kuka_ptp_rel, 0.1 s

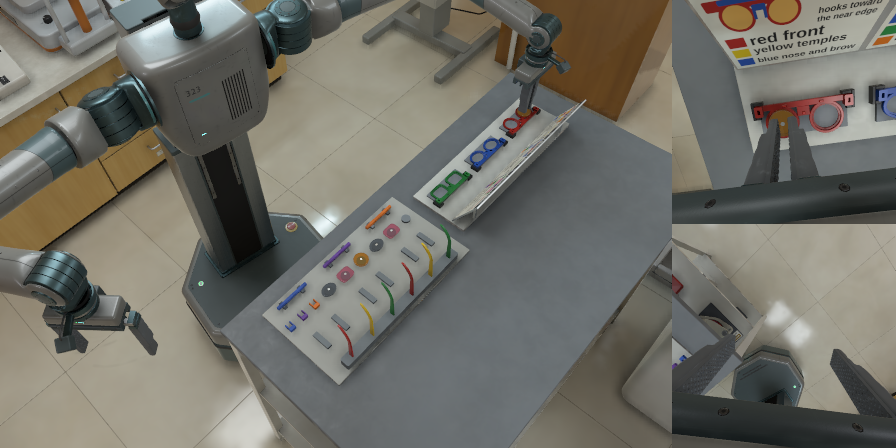R joints 113 73 -99 109 -79 100 -103, 503 -467 267, 0 0 -100, -64 -77 0, 128. L joints 84 90 -100 75 94 -74 -5, 413 785 47, 0 0 -100, 17 -99 0, 12. Torso joints 738. Base. Camera 1179 -359 1316, -50 30 -81, 59 80 -7

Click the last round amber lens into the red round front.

L: PTP_REL {A1 0.07, A2 0.41, A3 0.63, A4 3.69, A5 -0.94, A6 -0.57, A7 3.40}
